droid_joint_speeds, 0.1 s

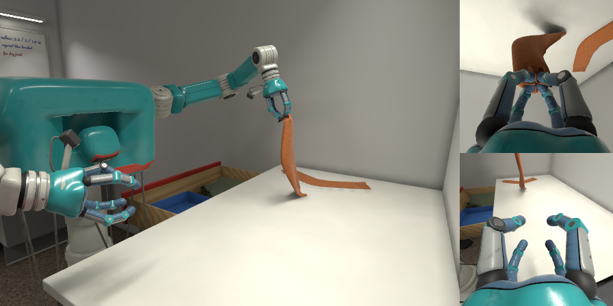R joints 66 77 -78 116 2 21 -150, 453 -145 989, 25 94 -25, 64 -35 -68, 50, tips 0 -32 123, 31 0 123, 0 31 123, -31 0 124. L joints 60 94 -33 104 93 -91 -1, 462 468 1096, 36 3 -93, -82 49 -30, 8, tips 0 11 121, 10 0 121, 0 -10 121, -9 0 120. Torso joints 406. Base. Camera 899 -435 1177, -58 79 -21, 81 59 2

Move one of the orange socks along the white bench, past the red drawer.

[0.00, 0.00, 0.00, 0.00, 0.00, 0.00, 0.00, 0.61, 0.000, 0.000, 0.000, 0.000, 0.000, 0.000, 0.000, 0.000, 0.000, 0.000, 0.000, 0.000, 0.25, -0.28, -0.03, 0.16, -0.17, -0.20, 0.74, 1.00, 0.000, 0.000, 0.000, 0.000, 0.000, 0.000, 0.000, 0.000, 0.000, 0.000, 0.000, 0.000, 0.000, 0.000, 0.000, 0.00]
